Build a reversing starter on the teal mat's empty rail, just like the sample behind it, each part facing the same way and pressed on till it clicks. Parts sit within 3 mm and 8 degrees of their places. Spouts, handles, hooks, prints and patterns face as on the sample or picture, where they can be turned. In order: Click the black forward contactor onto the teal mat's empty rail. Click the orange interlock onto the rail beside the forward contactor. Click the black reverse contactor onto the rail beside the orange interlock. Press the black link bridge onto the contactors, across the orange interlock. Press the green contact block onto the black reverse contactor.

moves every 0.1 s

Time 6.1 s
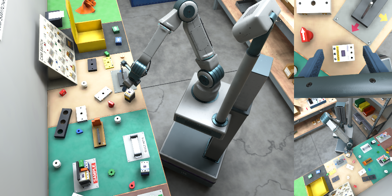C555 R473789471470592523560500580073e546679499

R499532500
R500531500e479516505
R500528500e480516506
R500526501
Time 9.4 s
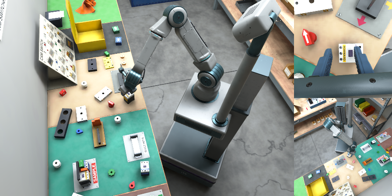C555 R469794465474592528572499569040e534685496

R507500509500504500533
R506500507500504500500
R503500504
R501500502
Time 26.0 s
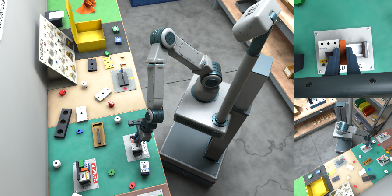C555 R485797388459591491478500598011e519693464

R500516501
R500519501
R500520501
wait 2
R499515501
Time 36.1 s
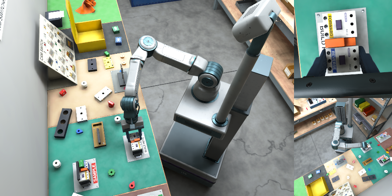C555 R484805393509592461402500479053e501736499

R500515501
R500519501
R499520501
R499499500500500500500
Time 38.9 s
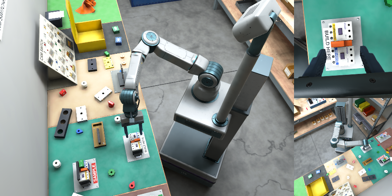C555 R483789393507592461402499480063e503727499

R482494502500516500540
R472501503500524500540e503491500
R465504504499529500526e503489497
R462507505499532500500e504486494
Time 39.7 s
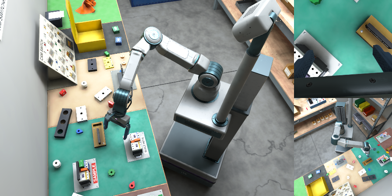C555 R456792396477591466416499555110e506717493

R461510507499533501500
R462510508499533501500
R463511508500533501500
R466511507500530501500
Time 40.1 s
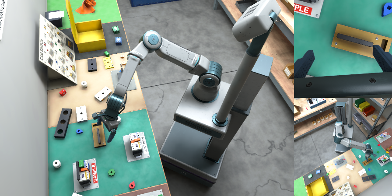C555 R442796399465591477446500584110e504715482

R471512506500526501500
R481512505500518500500
R491511502500509500500
R497506501500503501500
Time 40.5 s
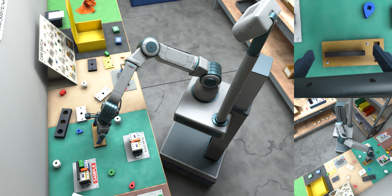C555 R432801401459591490476500597110e502717475

hold
R501500500
R501500500500500500500
R500501500
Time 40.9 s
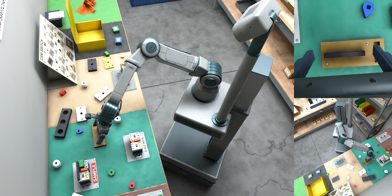C555 R432802401458590490477499597110e502717474

R501504500500501500500
R502509501500502499500
R502515501
R501519501
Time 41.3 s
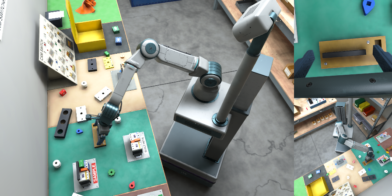C555 R432806401459591491479500598110e501719474

R501517501
R501511501
R500505500
hold
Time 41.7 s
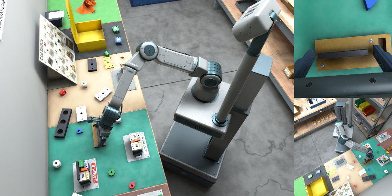C555 R432811401459591491478500598110e500721473

R500500500
R501500500499500500460
R500500500499500500460e499503503
R500500500500500500460e499503503
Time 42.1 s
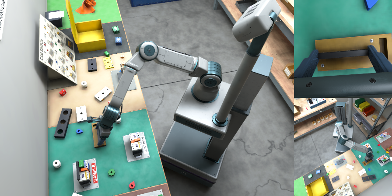C555 R432811401459591491478500598090e500721474

R500500501500500500490
R500499500500500500490
R500499501500500500490
R500500500
hold
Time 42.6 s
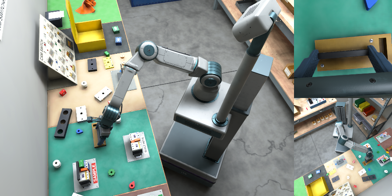C555 R432811401459591491478500598089e500722474

hold
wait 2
R500494500
R500488500
R500480500
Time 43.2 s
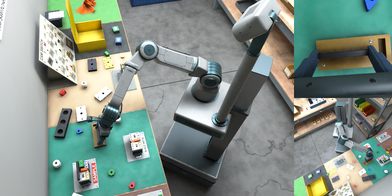C555 R432809401459591491478500598089e501720474

R503474500
R513469496
R526468492
R539474489
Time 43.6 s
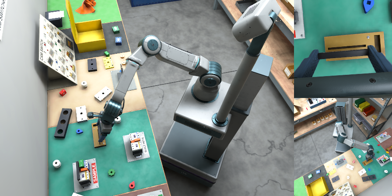C555 R437797400458590491478500598089e505712475

R546481486
R549488485e515477496
R550492485e514480494
R550494485e514481492
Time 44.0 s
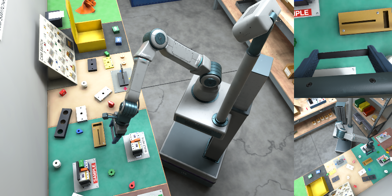C555 R457791394458590491478500598089e511702474

R549495485e513482489
R545498486501499500500e511486488
R538502489
R525506493
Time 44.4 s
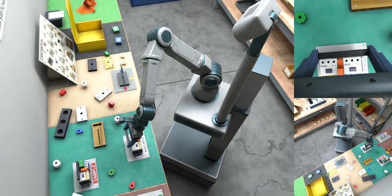C555 R476790388458590491478499597089e516695469

R512507496500500499500
R503506499
hold
hold
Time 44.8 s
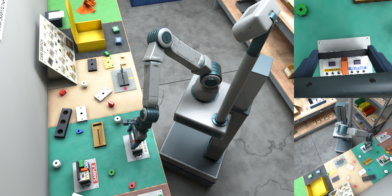C555 R479792387459591491478500597089e516696468

hold
R501503501
R502507502499500500500
R502509501
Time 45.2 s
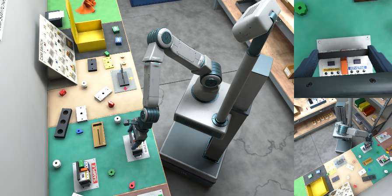C555 R479794388459591490478500598089e516696468

R500509500
R500512500
R500515500
R501516501
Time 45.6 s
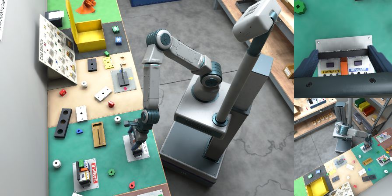C555 R479797387458590490478501597089e515697467

R501520501
R501521501501500498500
hold
hold
R500515501
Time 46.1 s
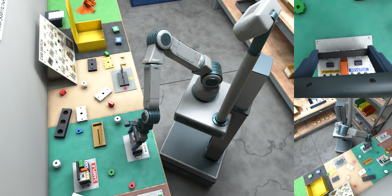C555 R479797387457590490478500597089e515697466

R500510501
R500505501
R500500501500500499500
R500499501e498501502
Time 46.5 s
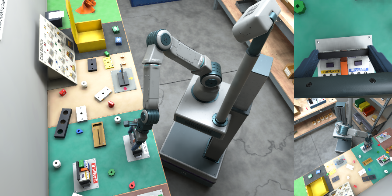C555 R479797387459590490478500597089e515697467

hold
hold
hold
R501499500500500500511
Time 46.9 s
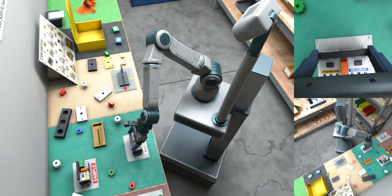C555 R479797387459591490478500597089e514697467

hold
hold
hold
R500500501
hold
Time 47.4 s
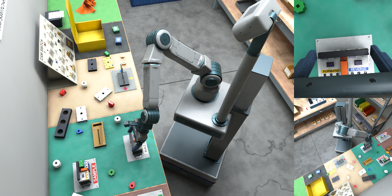C555 R479797387459591490478501597100e515697467

R500496500
R500489500
R500483501
R500479503
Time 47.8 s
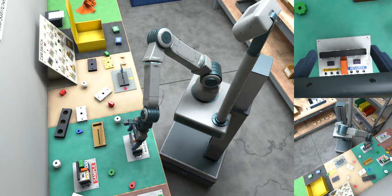C555 R479793388459591490478501597100e516695468

R496480512
R492486526500498500500
R488492541500497500500e512492536
R486496551500496500500e514494543
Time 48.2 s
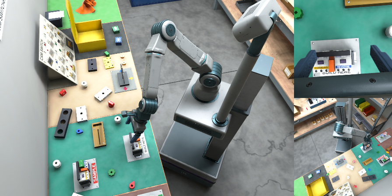C555 R476787397459590489475500597100e521691478

R485497555500496500460e516496545
R485498555500496500460e518498545
R484499555500496500464e518501544
R484499556500496500500e518503543
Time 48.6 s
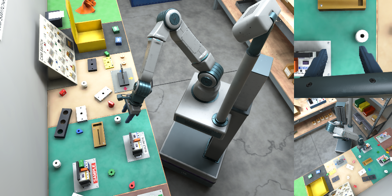C555 R471786417459590487470500596059e528690497

R484499556500496500500e518506542
R484499556500496500500e518509541
R484500555500496500500e518512540
R484499555500497500500e517515539
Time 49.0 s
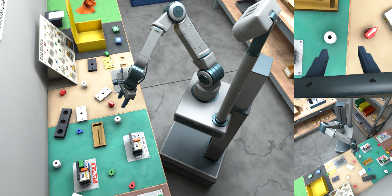C555 R463785443460590484464501593055e536693514

R484499556500497500500
R484499556501496500500
R484499556501496500500
R484499555500496500500
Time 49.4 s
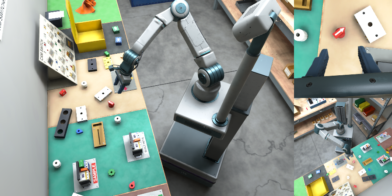C555 R457785467461591483459500591055e543701529

R484499555500496500500
R485500556500496500500
R485499555500496501500
R484499555500496501500
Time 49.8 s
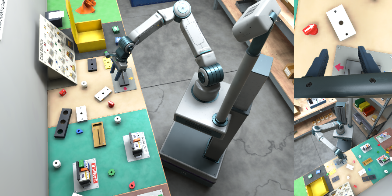C555 R450784490462590480454500589055e548711541

R484499555500496500500
R484499555500496500500
R484499555501496500500
R484499556501496501500
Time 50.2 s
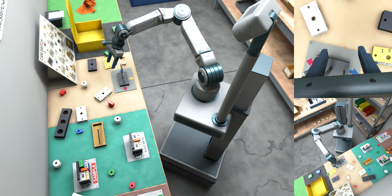C555 R444784513463590478449500586055e550721547

R484499555500496501500
R484499556500496500500
R484501555501496500500
R483504554501496500500
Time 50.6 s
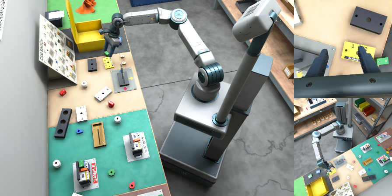C555 R437784537465590476444500583055e545731549

R484511553500496501500
R484519551500496501500
R487529544
R491538532501498500500
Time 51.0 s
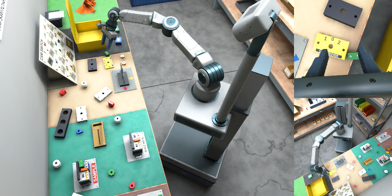C555 R432790555466590473440501580055e534742545

R495538519
R497529508
R498516502
hold
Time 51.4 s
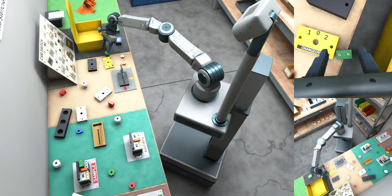C555 R430804562466590473438500579055e530750543

hold
hold
R501504501
R502509501500501500500
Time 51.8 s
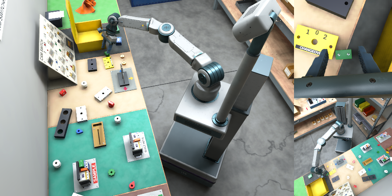C555 R430805562466590474439500579055e530750543

R502515501
R502517501500501500500
R501516500
R500512500
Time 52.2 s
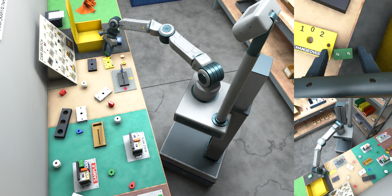C555 R431812563466590474440500580055e532753545

R500506500
hold
hold
R500500500500500500460
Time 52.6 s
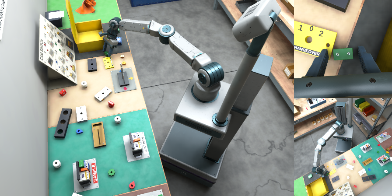C555 R431813563466590474440500580055e532754545

R500500500500500500460
R500500500500500500460
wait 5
R500500499
hold
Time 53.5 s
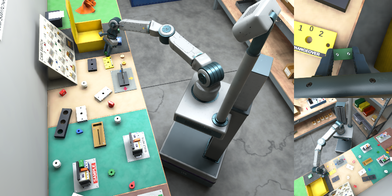C555 R431813563466590474440500580034e532754545

hold
hold
R500493500
R501484499
R502469495
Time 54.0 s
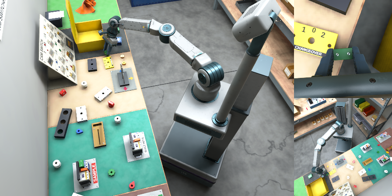C555 R431810562466590474440500580034e532752545

R504459489500501500500
R507455478
R510458467500502500500
R513467458500503500500
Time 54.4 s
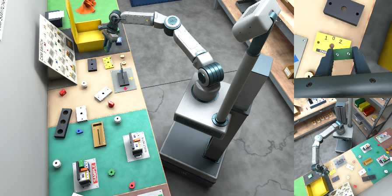C555 R434791552465590476442499581034e539740547

R516477452500504500500e526476509
R517487448499504499500e523479506
R517493446499503499500
R517497445499503500500
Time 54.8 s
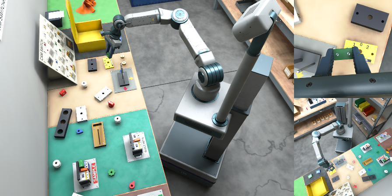C555 R440786530464590477446500584034e548730550

R517498445500504500500
R517498446500504500500
R517499445500504500500
R517500446499504500500
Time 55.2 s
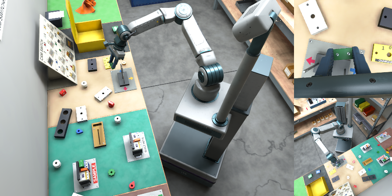C555 R447785507462590480452499588034e552719547

R517499446499504499500
R517498446500504499500e495476483
R517498445500504500500
R517499445500503500500
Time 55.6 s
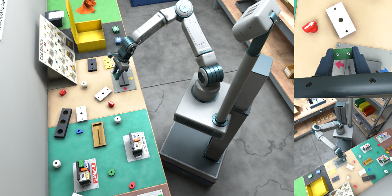C555 R455784485461590482457499590034e550709540

R517499446500503500500
R517499446500504500500
R517498446499504500500
R517498446499504500500e485478467
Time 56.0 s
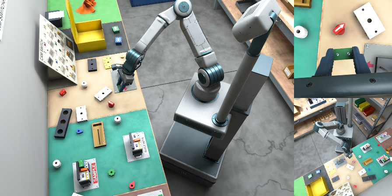C555 R462784462460590484462500592034e545697527

R516499446500504500500e484480465
R517499445500504500500e484481462
R517499445500504500500e484483460
R517498446500504500500e484486460
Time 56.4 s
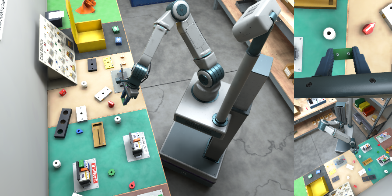C555 R468784442459590486466499594034e539689512

R517498446500504500500
R517498446500504500500
R517499446499504500500
R517501446499504500500
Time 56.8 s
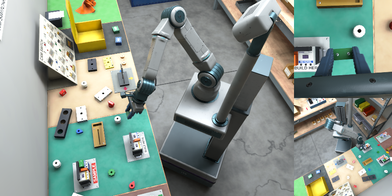C555 R475783417458590488473500596034e532685494

R517503447500504500500e480503458
R515507450500503500500e479508459
R513511456500503500500e481510462
R509513471e486510473
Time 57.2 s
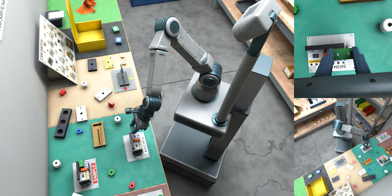C555 R482787397458590490477500597034e525687477

R505513486500501500500
R501508497
R500503500
hold
hold
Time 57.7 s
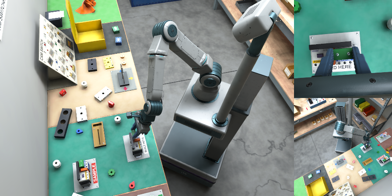C555 R482790395458590491478500598034e522690473

R501504501
R502508501499500500500
R502510501
R501509501
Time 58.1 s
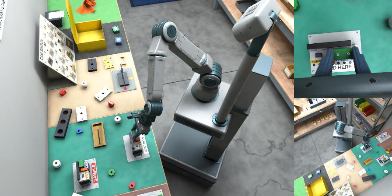C555 R483792395458590490478500598034e521690473

R500511500
R500514500
R500516500500500499500
R500520501
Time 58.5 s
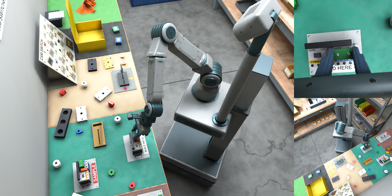C555 R483794395457590490478500597034e520691471

R500521501
hold
hold
R500516501
R500511501
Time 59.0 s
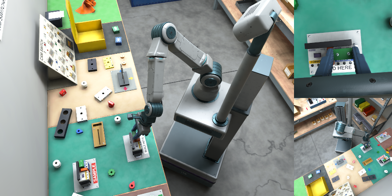C555 R483794395457590490478500597034e520691471

R500505501500500499500
R500501501
R500499500
R500499500500500500500
hold
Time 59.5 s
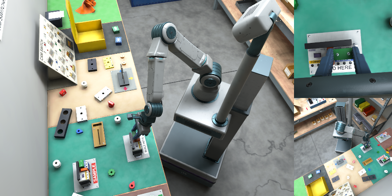C555 R483794395457590490478500597034e521691472

hold
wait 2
R500499500500500500512
hold
hold
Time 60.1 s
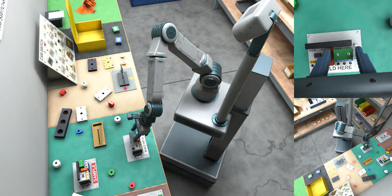C555 R483794395457590490478500597046e521691472

hold
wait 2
R500493500e501499504
R501484501
R506471505
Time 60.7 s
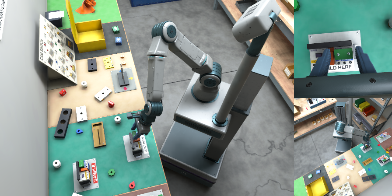C555 R483791395458590490478500598046e522690473

R513461509500500500540
R521458514500500500540e536473520
R525463517500500500540e537475521
R521474515500500500524
